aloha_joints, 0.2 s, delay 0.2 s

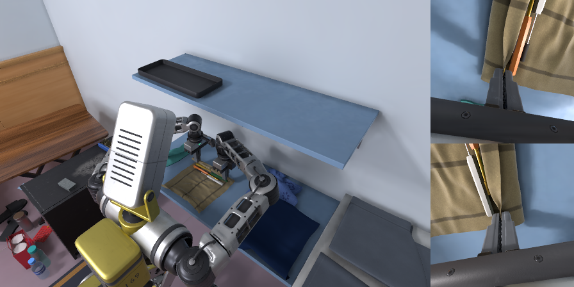R joints 102 7 -98 75 -77 87 -23, 474 19 43, 0 0 -100, 100 0 0, 2. L joints 91 41 -82 92 91 -99 -39, 479 194 44, -1 1 -100, -100 1 1, 2. Torso joints 188. Base. Camera -152 -477 873, 59 51 -63, 64 -76 -3
[1.583, 0.715, -1.423, 1.612, 1.588, -1.734, -0.681, 0.02, 1.785, 0.120, -1.713, 1.306, -1.338, 1.511, -0.402, 0.02, 0.188, 0.000, 0.000, 0.000]

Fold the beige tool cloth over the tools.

[1.597, 0.735, -1.442, 1.652, 1.604, -1.724, -0.660, 0.00, 1.802, 0.129, -1.727, 1.346, -1.320, 1.497, -0.377, 0.00, 0.188, 0.000, 0.000, 0.000]
